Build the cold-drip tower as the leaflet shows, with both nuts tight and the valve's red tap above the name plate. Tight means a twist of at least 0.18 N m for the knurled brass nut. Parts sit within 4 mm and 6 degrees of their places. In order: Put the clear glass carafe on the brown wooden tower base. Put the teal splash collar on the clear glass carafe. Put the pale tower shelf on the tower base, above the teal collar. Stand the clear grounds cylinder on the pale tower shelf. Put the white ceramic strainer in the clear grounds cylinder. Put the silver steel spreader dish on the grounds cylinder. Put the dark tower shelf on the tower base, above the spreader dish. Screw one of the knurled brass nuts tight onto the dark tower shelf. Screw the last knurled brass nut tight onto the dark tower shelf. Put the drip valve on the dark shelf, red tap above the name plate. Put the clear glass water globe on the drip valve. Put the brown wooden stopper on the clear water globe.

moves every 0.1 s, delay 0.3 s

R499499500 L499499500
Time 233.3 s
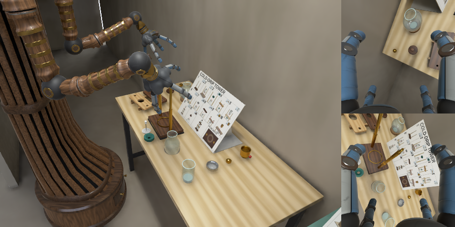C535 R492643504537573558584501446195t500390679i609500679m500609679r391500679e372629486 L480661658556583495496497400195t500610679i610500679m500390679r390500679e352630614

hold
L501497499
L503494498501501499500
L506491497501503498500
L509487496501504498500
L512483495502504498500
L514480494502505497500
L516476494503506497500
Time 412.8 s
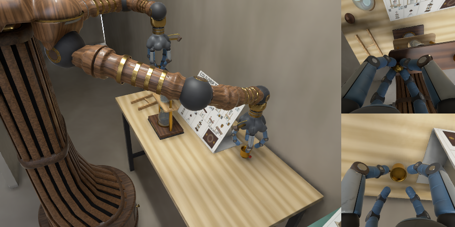C535 R590707482500600501523499597067t500456679i544500679m500543679r457500679e512599422 L480641563500600500583500444020t500519678i520501678m500480678r481500678e427578653

Lt500496498i495500497m500505497r505500497
L498498500t500501500i501500500m500499500r500500499
L498495500499495500500r499500500e500495500
L498495500499478500500t500502500i501500500m500498500r498500500
L498496501500461500500t500502500i501500500m500498500r498500500
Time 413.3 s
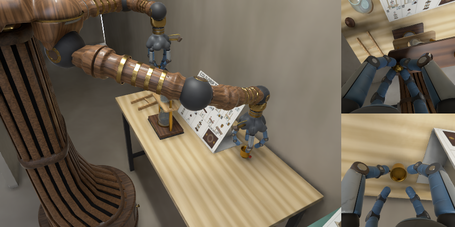C535 R590707482500600501523499597067t500456679i544500679m500543679r457500679e512599422 L480641563500600500581500442021t500520678i521500678m500480678r481500678e427578653

L498497501500454500500t500504500i503500500m500496500r496500500
L499499500500453500500t500506500i505499499m500495500r494500500e501498499
L499500500500453500500t500506500i505499500r494500501
L499500500500452500500t500503500m500497500
L498501501500452500500e500500500
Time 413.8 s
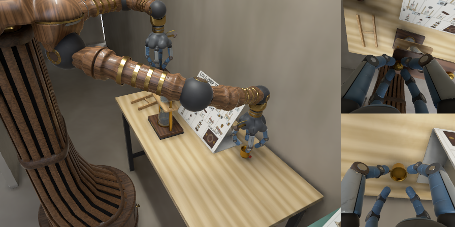C535 R590707482500600501523499597067t500456679i544500679m500543679r457500679e512599422 L480639563500600500600500497029t500524678i524501679m500476678r477500678e427577653

L499499501501453500500
L499499500500453500500
L499499500500453500500e501498500
L498500500500452500500
L498499500500452500500
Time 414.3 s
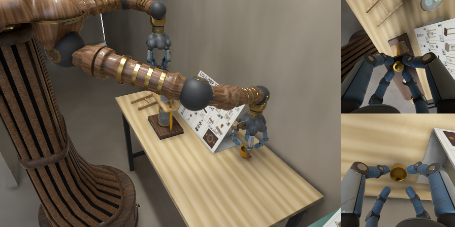C535 R590707482500600501523499597067t500456679i544500679m500543679r457500679e512599422 L480639563500600500564500577036t500528678i528500679m500472678r472500679e427575653

L498499500500453500500e501500499
L499500501500453500500
L499500501500453500500e501498500
L498500501500452500500
L498499500500452500500
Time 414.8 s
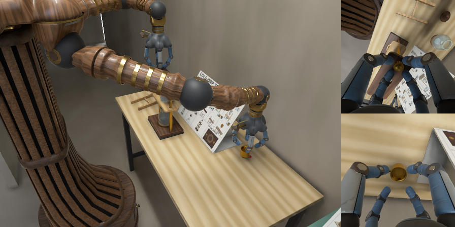C535 R590707482500600501523499597067t500456679i544500679m500543679r457500679e512599422 L480639563500600500478500598036t500528678i528500679m500472678r472500679e427575653

L499499500500453500500e501499499
L499499500500453500500
L498500501500453500500e500499500
L498500501500453500500
L499499501500452500500e501499499
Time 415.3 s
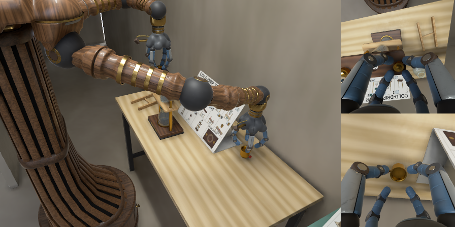C535 R590707482500600501523499597067t500456679i544500679m500543679r457500679e512599422 L480639563500600501409500542036t500528678i528500679m500472678r472500679e427573653

L499499500499452499500
L498499500499453499500e499498500
L498500500500453500500
L499499500500453500500
L499499500500453500500e501499499
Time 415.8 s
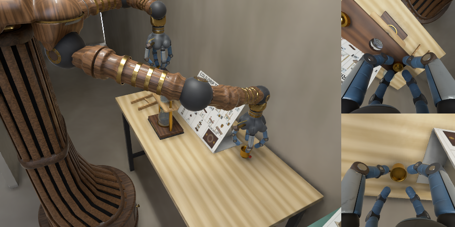C535 R590707482500600501523499597067t500456679i544500679m500543679r457500679e512599422 L480640563500600500411500454036t500528678i528500679m500472678r472500679e427573653

L498499501500452500500
L498499501500452500500
L499499501500457499500e500499500
L499500500500475499500
L498500500
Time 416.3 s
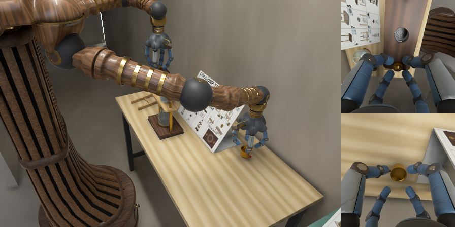C535 R590707482500600501523499597067t500456679i544500679m500543679r457500679e512600422 L480639563499600500483500401036t500528678i528500679m500472678r472500679e427571653

hold
hold
L499500501t500497500i497500500m500502500r503500500
Lt500496500i495500500m500504500r505500500
Lt500496500
L498500500500503500500t500496500i495500500m500504500r505500500
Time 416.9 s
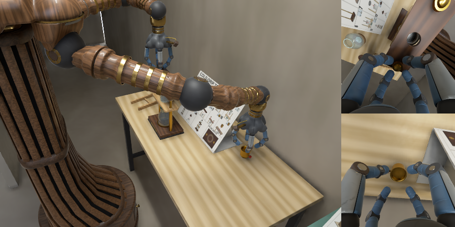C535 R590707482500600501523499597067t500456679i544500679m500543679r457500679e512599422 L480640563500600500514500401036t500528678i528500679m500472678r472500679e427570653

L498500500500519500500t500496500i495500500m500504500r504500500
L499500500500537500500t500499500i498500499m500501500r502500499e500502501
L499499501500545500500t500497498i493500496m500506497r506500496
L499499501500546500500t500494496i488501493m500511494r511500494
L498500500500545500500t500491495i485501492m500514492r515499492e501503499
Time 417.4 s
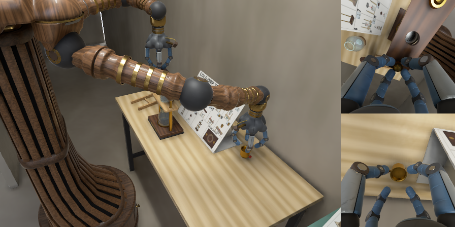C535 R590707482500600501523499597067t500456679i544500679m500543679r457500679e512599422 L480640563500600500501500400026t500523678i523500679m500477679r478500679e427571653

L498499500500545500500t500493497m500512494r513499494
L498499500500546500500i487502494m501511495
L499499500500546500500e501504500
L498499500500546500500
L498500500500546500500m502511494r513498493e501501498
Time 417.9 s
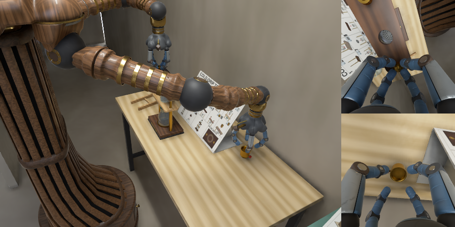C535 R590707482500600501523499597067t500456679i544500679m500543679r457500679e512600422 L480640564500600500425500434020t500520677i520498677m499480677r480501677e427572653

L498499500500546500500i488503493
L498499500500546500500
L498499500500546500500e502502498
L498499500500546500500
L498499500500545500500e502501499
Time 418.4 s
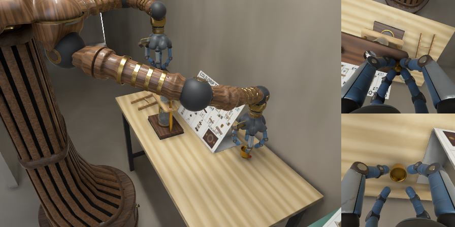C535 R590707482500600501523499597067t500456679i544500679m500543679r457500679e512599422 L480640564500600500401500517020t500520677i520498678m499480677r480502678e427573653

L498499500500545500500
L498499500500546500500e502502498
L498499500500546500500i488503494m503510495r513497493
L498499500500546500500e500501501
L498499500500546500500
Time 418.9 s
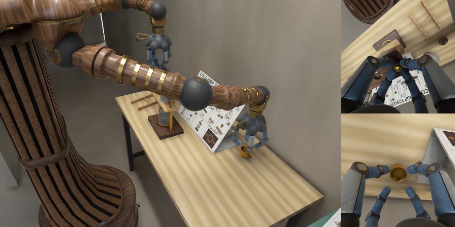C535 R590707482500600501523499597067t500456679i544500679m500543679r457500679e512599422 L480640564500600500450500586020t500520677i520499678m499480677r480502678e427574653

L498499500500546500500
L498499500500546500500e500501501
L498499500500546500500
L498499500500545500500e501502499
L498500500500545500500
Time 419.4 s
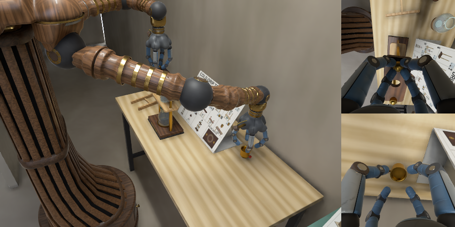C535 R590707482500600501523499597067t500456679i544500679m500543679r457500679e512599422 L480640563500600500535500594020t500520678i520499678m500480677r480501678e427575653

L498500501500546499500e499501501
L498499501499546499500
L498499500500546500500
L499500500500546500500e502501498
L499499500500546500500t500493496i486503493m501509495
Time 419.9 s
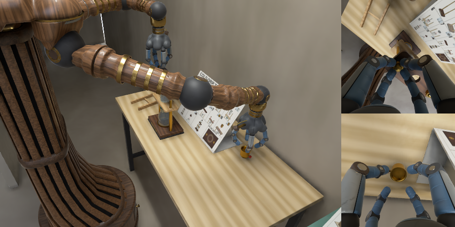C535 R590707482500600501523499597067t500456679i544500679m500543679r457500679e512599422 L480640563500600500595500533020t500520678i520500678m500480677r481501677e427575653

L498499501500545500500
L498500501500545500500e500503500
L499499500500535500500
L499499500499517500500
hold
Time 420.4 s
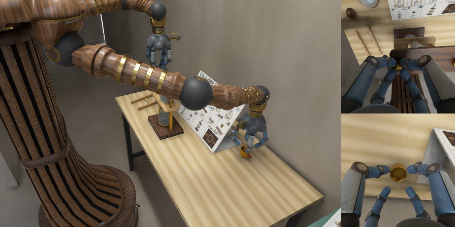C535 R590707482500600501523500597067t500456679i544500679m500543679r457500679e512599422 L480640564500600500585500448020t500520677i521500678m501480677r481501677e427576653

hold
Lt500495497i489502494m501508496r509499495
Lt500498499i496501498m500503499r503500499
L498498500t500501500i501500500m500499500r499500500
L498497500500496500500t500501500i501500500m500499500r499500500
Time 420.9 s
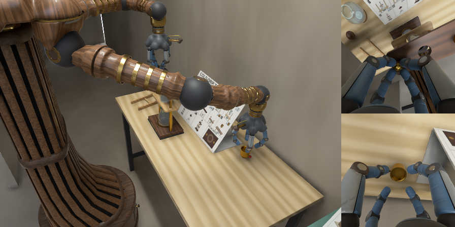C535 R590707482500600501523499597067t500456679i544500679m500543679r457500679e512599422 L480640564500600500564500423021t500520677i521499678m500480677r480501678e427577653

L499498500500479500500t500502500i502500500m500498500r498500500e502497498
L499498500500462500500t500502500m500498500r498500500
L498498500500455500500t500504500i503500500m500497500r497500500
L498499501500454500500t500502499i503500499m500497499e500499500
L499500501500454500500t500502500i503500500m500497500r496500500
L499500500500454500500t500502501i503500500
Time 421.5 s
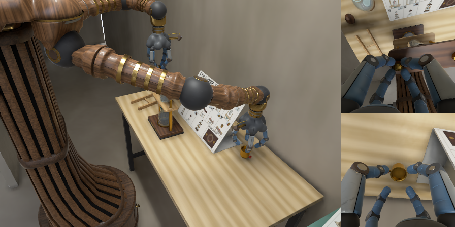C535 R590707482500600501523499597067t500456679i544500679m500543679r457500679e512599422 L480640563500600500589500454027t500523677i524500679m501477678r478501678e427576653

L499499500501454500500t500503502m499498502r497500501e502498499
L498499500501454500500m499498501
L498499500500455500500r498499501e500498501
L498500501500455500500m500499500
L499499501500454500500
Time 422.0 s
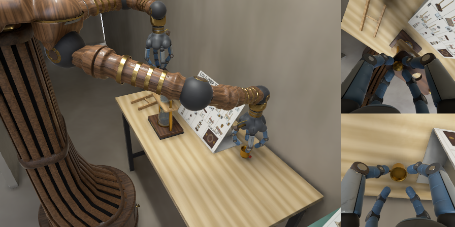C535 R590707482500600501523499597067t500456679i544500679m500543679r457500679e512599422 L480640563500600500592500540034t500527678i527500678m500473679r473501678e427575653

L499499500500454500500e502500498
L499500500500454500500
L498500501500455500500e501499500
L498500501500455500500
L499499501500454500500e500498500
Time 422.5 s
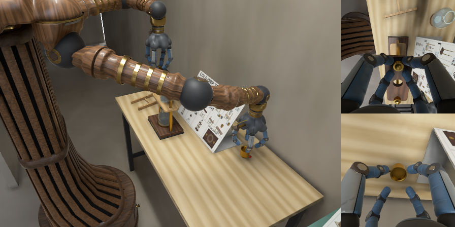C535 R590707482500600501523499597067t500456679i544500679m500543679r457500679e512599422 L480640563500600500528500596036t500528679i528500678m500472679r472500679e427574653

L499499500500454500500
L498499500500454500500
L498500500500455500500e501499499
L499500501500455500500
L499499500500454500500
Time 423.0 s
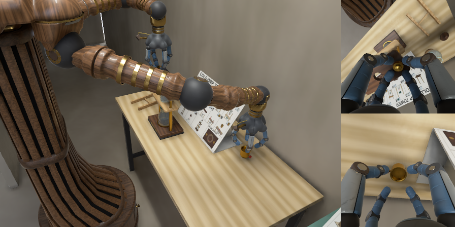C535 R590707482500600501523499597067t500456679i544500679m500543679r457500679e512599422 L480640564500600500443500582036t500528679i528500678m500472679r472500679e427573653

L498499500500454500500e501499499
L498500500500454499500
L499499501500454499500e499498501
L499499501499455500500
L498500500499455500500
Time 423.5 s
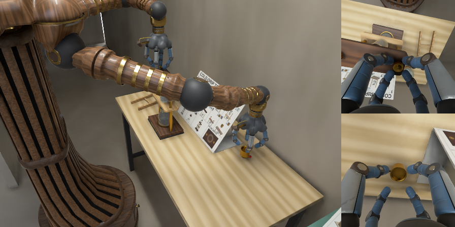C535 R590707482500600501523499597067t500456679i544500679m500543679r457500679e512599422 L480640563499600501400499509036t500528679i528500678m500472679r472500679e427572653

L498500500500454500500e501499499
L499499501500454500500
L499499501500455500500e500496500
L498499500500455500500
L498499500500454499500
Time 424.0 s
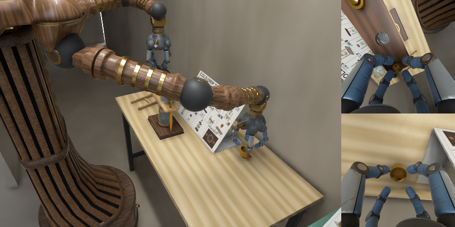C535 R590707482500600501523499597067t500456679i544500679m500543679r457500679e512600422 L480640564499600500430500429036t500528679i528500678m500472679r472500679e427571653

L498500500500454499500e500501500
L499502501500467500500
L499506500500486500500
L498506500
hold
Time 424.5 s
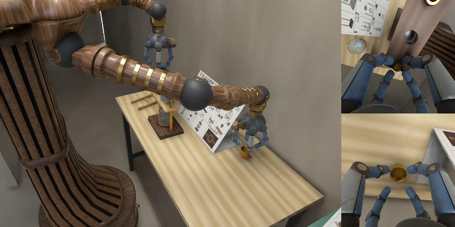C535 R590707482500600501523499597067t500456679i544500679m500543679r457500679e512599422 L480640563500600500508500400036t500528679i528500678m500472679r472500679e427569653

Lt500501500r499501500
hold
L499501501500500500500r500501500
L499500501t500496500i496500500m500505500r504500500
L498497500500501500500
L498496500
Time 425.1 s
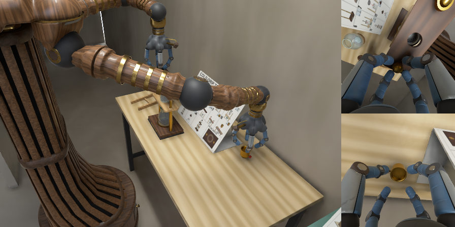C535 R590707482500600501523499597067t500456679i544500679m500543679r457500679e512599422 L480642563500600500514500401036t500527678i528500678m500472679r472500678e427570653

Lt500496500i496500500m500505500r504500500
L499498501500512500500i496500500r504500500
L499499501500531500500t500498499i497500498m500505497r504500498e501499499
L498500500500542500500t500496497i492500495m500509494r508500495
L498499500500545500500t500492495i488500493m500514492r512500493
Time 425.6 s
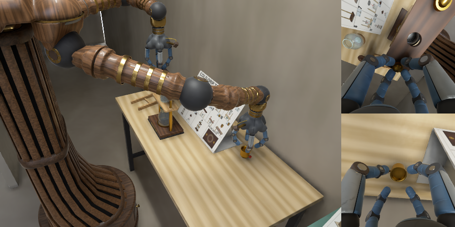C535 R590707482500600501523499597067t500456679i544500679m500543679r457500679e512599422 L480641563500600500511500401026t500522678i523500679m500477679r477500679e427570653

L499499500500546500500t500493496i489501494m501512494r510500495e501504500
L499498500500546500500
L498498500500546500500i490502495e502502498
L498498500500546500500r509499495
L498498499500546500500m502511494e500501501
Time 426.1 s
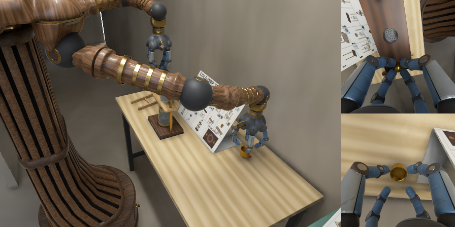C535 R590707482500600501523499597067t500456679i544500679m500543679r457500679e512599422 L480641564500600500436500423020t500520677i520499677m499480677r480501677e427571653

L498499499500546500500
L498498500500546500500
L498498500500546500500e501503499
L498499500500546500500
L498498499500546500500e500502501
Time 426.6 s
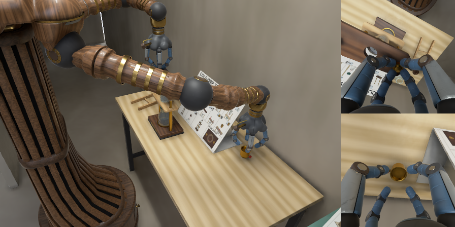C535 R590707482500600501523499597067t500456679i544500679m500543679r457500679e512599422 L480641564500600501400500501020t500520677i520499677m499480677r480500677e427572653

L498498500500545500500
L498499500500545500500i491502495m503510495r509499495e501503500
L498498500500546500500
L498498500500546500500e501502500
L498498500500546500500
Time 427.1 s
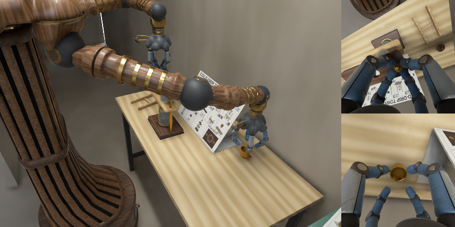C535 R590707482500600501523499597067t500456679i544500679m500543679r457500679e512599422 L480641564500600500437500577020t500520677i520500677m499480677r480500677e427573653

L498498500500546500500e501501500
L498498500500546500500
L498498500500545500500e500501501
L498498500500545500500
L498498501500546500500e501502499
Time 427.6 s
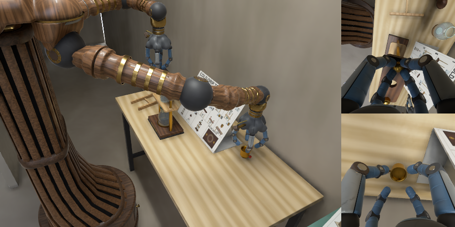C535 R590707482500600501523499597067t500456679i544500679m500543679r457500679e512599422 L480641563500600500520500598020t500520677i520500677m500480677r480500677e427574653

L498499501500546499500
L498499501500546499500e499500501
L498498501500546500500
L499498501500546500500
L499498501500545500500e501502499
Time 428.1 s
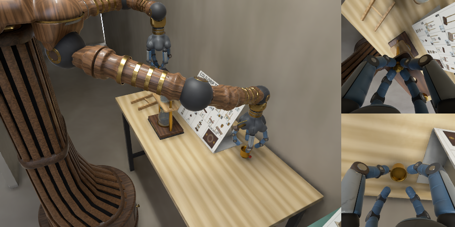C535 R590707482500600501523499597067t500456679i544500679m500543679r457500679e512599422 L480641563500600500588500547020t500521677i521500677m500481677r481500676e427575653

L498498501500545500500
L499499500500546500500e500500501
L499498500500546500500
L499498500500541500500
L499499500499524500500
